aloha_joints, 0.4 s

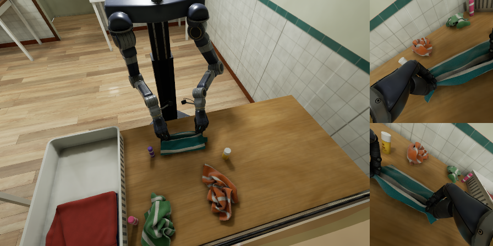R joints -23 0 8 97 -3 -51 18, 488 -91 860, 13 17 -98, 99 0 13, 0, tips 17 39 125, 23 55 127, 5 53 125, -12 47 121, -28 49 110. L joints 61 28 -99 95 2 -51 51, 500 97 861, 13 -17 -98, -99 0 -14, 0, tips 15 -39 125, 21 -53 126, 4 -51 125, -13 -47 122, -27 -49 110. Torso joints 670. Base. Camera 1046 -119 1733, -58 15 -80, 26 97 -1
[1.061, 0.485, -1.724, 1.658, 0.029, -0.893, 0.891, 0.00, 0.015, -0.039, 0.125, 0.021, -0.053, 0.126, 0.004, -0.051, 0.125, -0.013, -0.047, 0.122, -0.027, -0.049, 0.110, -0.398, 0.003, 0.148, 1.687, -0.052, -0.898, 0.312, 0.00, 0.017, 0.039, 0.125, 0.023, 0.055, 0.127, 0.005, 0.053, 0.125, -0.012, 0.047, 0.121, -0.028, 0.049, 0.110, 0.670, 0.000, 0.000, 0.000]

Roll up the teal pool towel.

[1.199, 0.471, -1.846, 1.780, -0.088, -0.888, 0.929, 0.00, 0.019, -0.073, 0.109, 0.019, -0.033, 0.117, 0.005, -0.042, 0.121, -0.013, -0.048, 0.122, -0.027, -0.049, 0.110, -0.404, -0.041, 0.141, 1.779, -0.076, -0.848, 0.319, 0.00, 0.019, 0.073, 0.108, 0.019, 0.033, 0.117, 0.005, 0.044, 0.121, -0.012, 0.046, 0.121, -0.028, 0.050, 0.110, 0.670, 0.000, 0.000, 0.000]
